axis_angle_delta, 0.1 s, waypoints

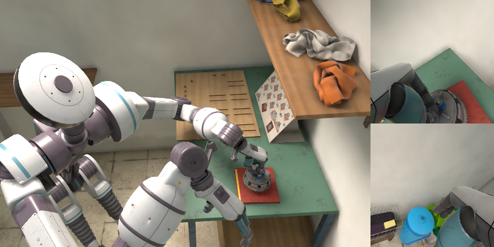R 688 98 457, 0 1 -100, 100 0 0, 119, tips 21 -14 152, 30 130 154, 6 130 155. L 529 549 126, 1 -1 -100, -70 -71 0, 0, tips 20 -48 152, 26 -65 154, 9 -55 81. Base. Camera 959 -334 1351, -50 52 -69, 75 66 -4

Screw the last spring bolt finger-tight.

right position: -0.2 0.2 0.1; rotation: -0.92 -0.20 -0.33 0.4; thumb: 0.0 0.0 0.0
left position: -0.3 0.5 0.6; rotation: 0.25 0.70 0.67 0.8; thumb: 0.1 0.7 0.1; index: -0.3 -1.0 0.0; middle: 0.0 0.1 1.0
base: 0.0 0.0 0.1
